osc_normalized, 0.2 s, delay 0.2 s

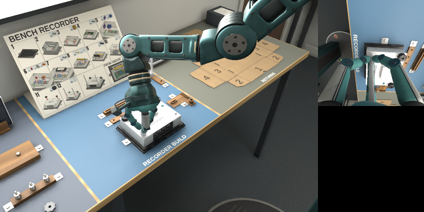R 395 272 889, 0 -1 -100, 90 -44 1, 6, tips 0 -11 152, 10 6 152, -9 5 152. Base. Camera -83 643 1486, 56 -51 -65, -67 -74 1

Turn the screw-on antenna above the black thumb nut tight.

[-0.004, -0.002, 0.005, 0.006, -0.007, -0.659, 1.00, 0.000, 0.000, 0.000, 0.000, 0.000, 0.000, 0.000, 0.000, 0.000, 0.000, 0.000, 0.000]
